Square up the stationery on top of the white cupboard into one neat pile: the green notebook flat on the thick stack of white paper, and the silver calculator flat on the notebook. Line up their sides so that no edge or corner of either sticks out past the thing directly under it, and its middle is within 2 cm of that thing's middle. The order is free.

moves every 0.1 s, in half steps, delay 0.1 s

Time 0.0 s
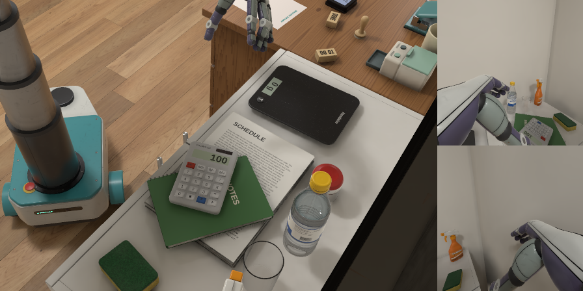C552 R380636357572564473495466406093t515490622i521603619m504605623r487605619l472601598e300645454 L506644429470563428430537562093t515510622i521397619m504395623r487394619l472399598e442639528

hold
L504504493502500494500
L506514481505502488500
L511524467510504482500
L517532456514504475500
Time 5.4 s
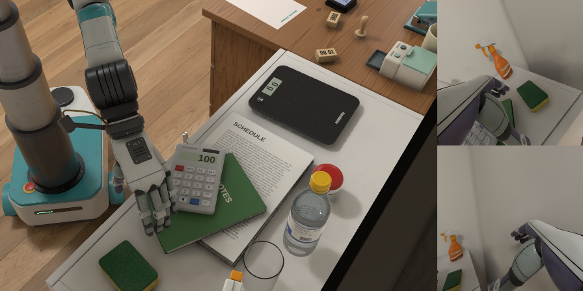C552 R380636357572564473495466406093t515490622i521603619m504605623r487605619l472601598e300645454 L462685358487597480437507577093t515510622i521397619m504395623r487394619l472398598e433643467

L469502484501494511500e512492486
L484500491e508496494
hold
hold
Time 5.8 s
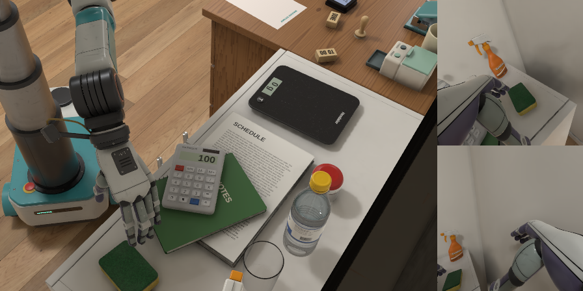C552 R380636357571565473495466406093t515490622i521603619m504605623r487605619l472601598e300645453 L458685356483597480434504575093t515510622i521397619m504395623r487394619l472398598e434642465

hold
R500500500 L502500501
hold
hold
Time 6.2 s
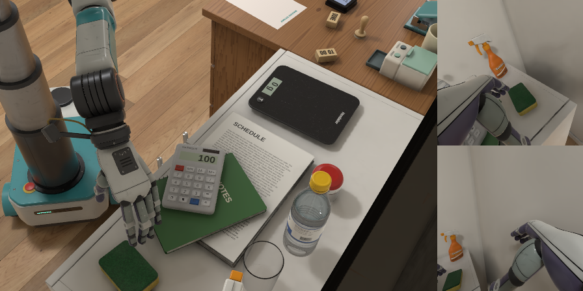C552 R380636357572564473495466406093t515490622i521603619m504605623r487605619l472601598e300645453 L458685356483596480434504575093t515510622i521397619m504395623r487394619l472398598e434642466

R499498502 L500498503
hold
hold
hold
L500518500
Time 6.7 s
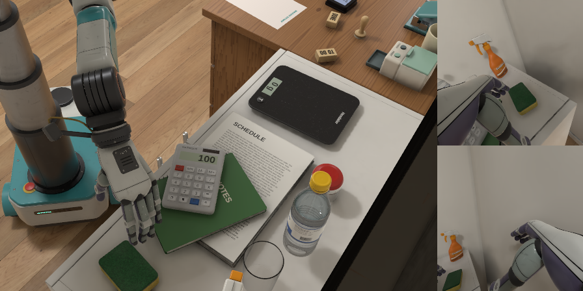C552 R380636357571564473495466406093t515490622i521603619m504605623r487605619l472601598e300645453 L458685356483596480435504576093t515510622i521397619m504395623r487394619l472398598e435642466

L500538500e506498500
L503548500e507496498
L510546501e504496495
L522528506
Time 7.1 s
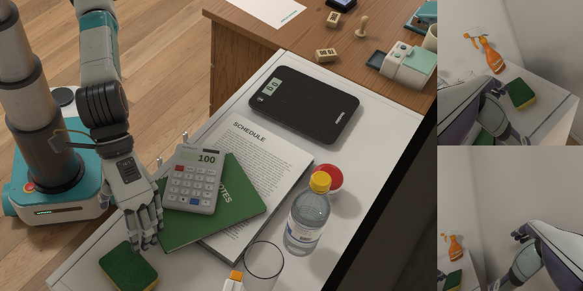C552 R380636357571564473495466406093t515490622i521603619m504605623r487605619l472601598e300645453 L459695356483596480435504576093t515510622i521397619m504395623r487394619l472398598e435641465

L537510509
L546502511
L549500514
L546500514
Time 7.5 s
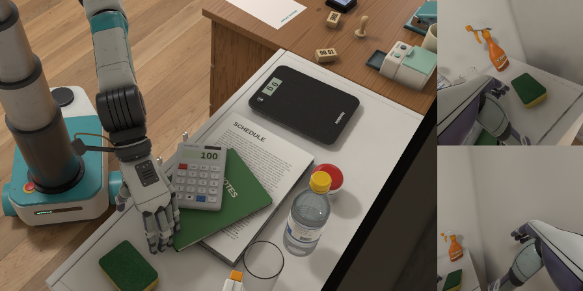C552 R380636357572564473495466406093t515490622i521603619m504605623r487605619l472601598e300645453 L468696358483596480435504576093t515510622i521397619m504395623r489395619l472398598e440640466

L548500512r498500500
L546500514
L546498517
L549500514r497500500
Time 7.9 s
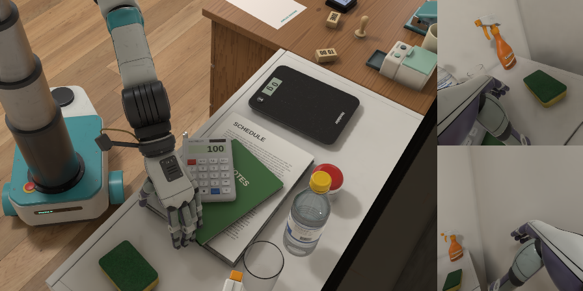C552 R380636358572564473495466406093t515490622i521603619m504605623r487605619l472601598e300645454 L478696362483596480435504576093t515510622i521397619m504395623r489394619l472398598e446638467

R500500497 L547500510
R501500498 L543500508
L536498510
L527498508
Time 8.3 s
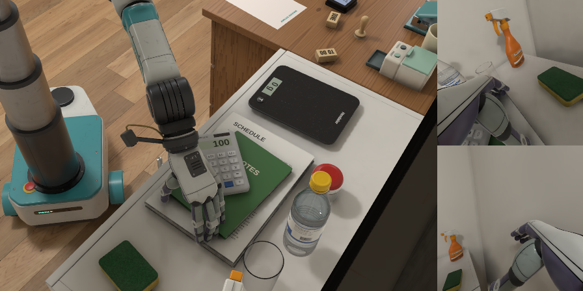C552 R380636357572564473495466406093t515490622i521603619m504605623r487605619l472601598e300645453 L488696364483596480435504576093t515510622i521397619m504395623r487395619l472398598e451635467

L519500506
hold
Lr499499500
hold
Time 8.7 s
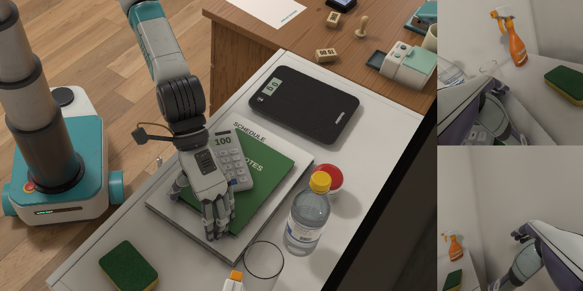C552 R380636357572564473495466406093t515490622i521603619m504605623r487605619l472601598e300645454 L490696364483596480435504576093t515510622i521397619m504395623r487394619l472398598e452634467

hold
hold
Lr500501500
L498498499r501501500
L496498499
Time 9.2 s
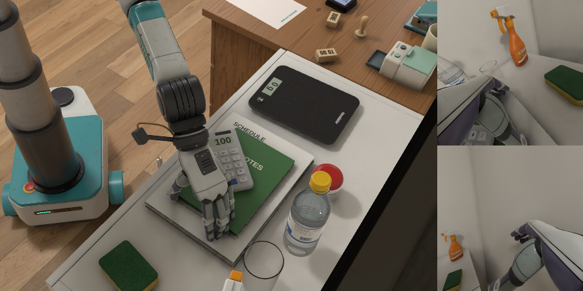C552 R380636357572564473495466406093t515490622i521603619m504605623r487605619l472601598e300645454 L490696364483596480435504576093t515510622i521397619m504395623r487394619l472398598e452634467

hold
hold
hold
L493480499
L489460498
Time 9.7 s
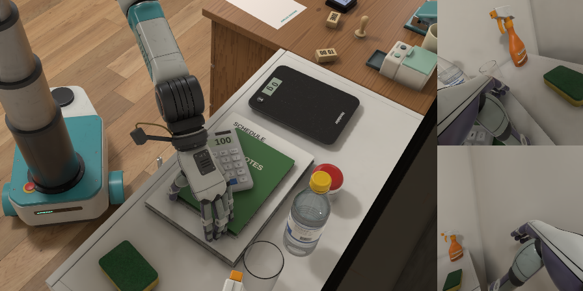C552 R380636357571564473495466406093t515490622i521603619m504605623r487605619l472601598e300645454 L490696364483596480435504576093t515510622i521397619m504395623r487395619l472398598e452635468

L495450509497490500500
L504450522496480502500
L511468533496472502500
R499498502 L515486537494466500500
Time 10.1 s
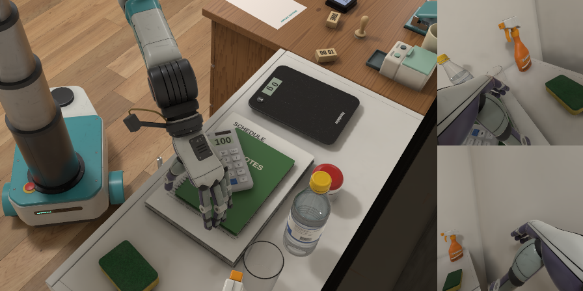C552 R380636357572564473495466406093t515490622i521603619m504605623r487605619l472601598e300645454 L490685367485596476427505568093t515510622i521397619m504395623r487395619l472398598e450638474

L517496539493464502500
L517498536493464502500
L515496537494464500500
L515496540494464500500
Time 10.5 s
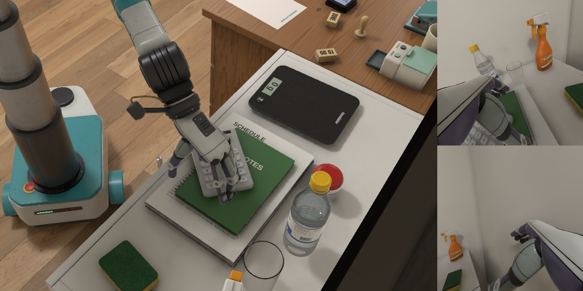C552 R380636357572564473495466406093t515490622i521603619m504605623r487605619l472601598e300645453 L493684375491594468411507545093t515510622i521397619m504395623r487395619l472398598e442643479

L517496539493464502500
L517498539493464502500e471512512
L517498539494464500500e488508516
L517498539494464500500e493506517
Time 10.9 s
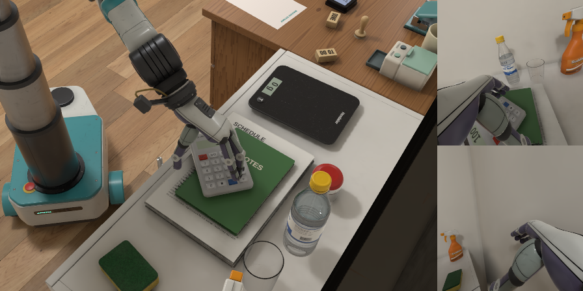C552 R380636357571564473495466406093t515490622i521603619m504605623r487605619l472601598e300645453 L497683384500592462402508518093t515510622i521397619m504395623r487395619l472398598e436646482

L517496536494466500500e494504513
L514496533494468500500e498502511
L512498529494472500500e496502507
L510498522496478502500e500500506
